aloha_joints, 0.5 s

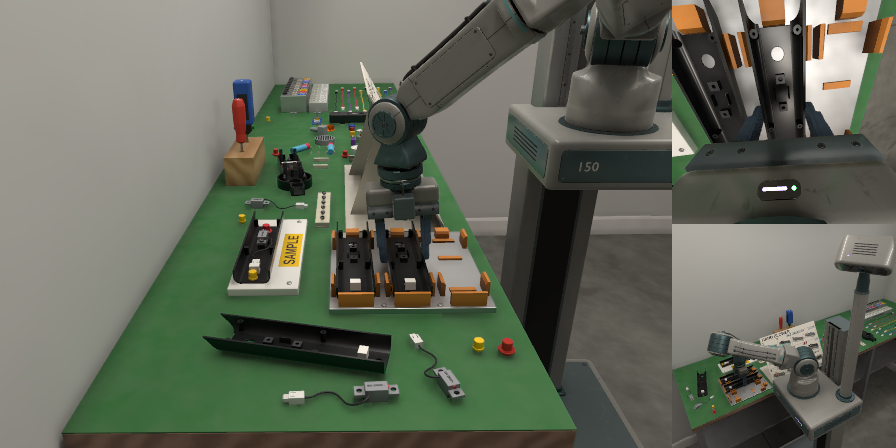R joints 21 68 -54 116 80 53 53, 251 -375 36, 0 8 -100, -3 100 8, 58. Torso joints 612. Base. Camera 1066 -452 446, -91 -4 -40, -4 100 -1
[0.366, 1.190, -0.946, 2.033, 1.389, 0.923, 0.922, 0.52, 0.612, 0.000, 0.000, 0.000]

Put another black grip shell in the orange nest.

[0.374, 1.190, -0.938, 2.034, 1.401, 0.921, 0.908, 0.66, 0.612, 0.000, 0.000, 0.000]
